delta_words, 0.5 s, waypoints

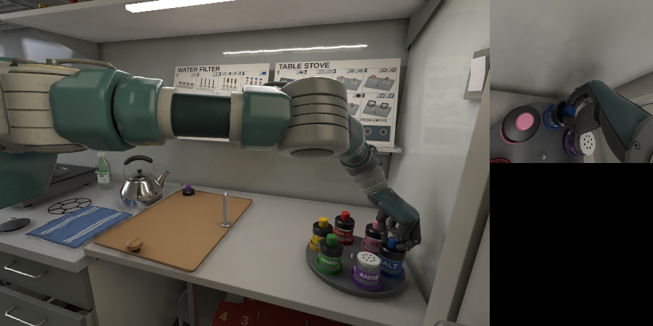R 368 341 514, 0 100 0, 73 0 -69, 17, tips 15 29 124, 24 62 125, 6 61 124, -10 42 56, -22 42 51. Base. Camera 1303, 0 27 96, 100 0 0

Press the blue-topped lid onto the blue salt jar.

R left 21 up 52 away 17 ccw 4 open 18t500492500i500508500m500512500r500499504l501498503 B500500500
